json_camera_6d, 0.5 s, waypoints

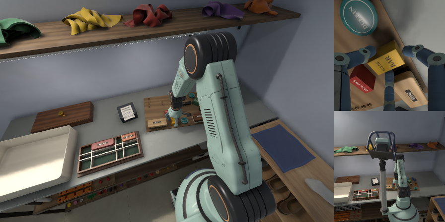R 53 69 847, -1 60 80, -77 50 -39, 52, tips 0 -34 147, 29 17 147, -30 17 147. Base. Head -19 53. Camera 765, 0 -61 -80
{"arm": {"position": [0.053, 0.069, 0.847], "rotation": [0.633, 0.621, -0.462, -0.774, 0.501, -0.388], "gripper": 0.052, "thumb": [0.000, -0.034, 0.147], "index": [0.029, 0.017, 0.147], "middle": [-0.030, 0.017, 0.147]}, "base": [0.000, 0.000, 0.000], "head": [-0.323, 0.921]}

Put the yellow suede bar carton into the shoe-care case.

{"arm": {"position": [0.051, 0.068, 0.847], "rotation": [0.633, 0.622, -0.461, -0.774, 0.502, -0.387], "gripper": 0.041, "thumb": [0.000, -0.028, 0.147], "index": [0.024, 0.015, 0.147], "middle": [-0.025, 0.014, 0.147]}, "base": [0.000, 0.000, 0.000], "head": [-0.323, 0.921]}
